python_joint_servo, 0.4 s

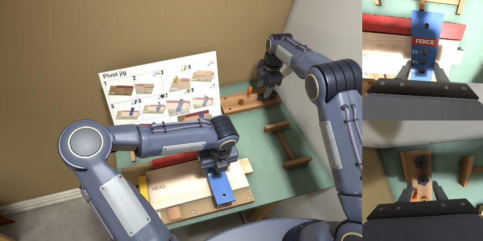R joints -7 63 -32 49 9 69 79, 648 -273 945, 0 0 -100, -100 0 0, 52. L joints 14 58 60 115 -70 72 -93, 361 29 955, 0 0 -100, 0 -100 0, 58. Torso joints 578. Base. Camera 81 177 1673, 57 -10 -82, -23 -97 -4
right.servo_j([-0.124, 1.107, -0.557, 0.858, 0.154, 1.197, 1.380])
right.gripper.move(0.052)
left.servo_j([0.236, 1.010, 1.044, 2.015, -1.218, 1.256, -1.632])
left.gripper.move(0.058)
torso.move(0.578)
base.move(0.000, 0.000, 0.000)

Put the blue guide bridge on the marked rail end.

left.servo_j([0.234, 1.013, 1.039, 2.019, -1.223, 1.251, -1.626])
left.gripper.move(0.048)
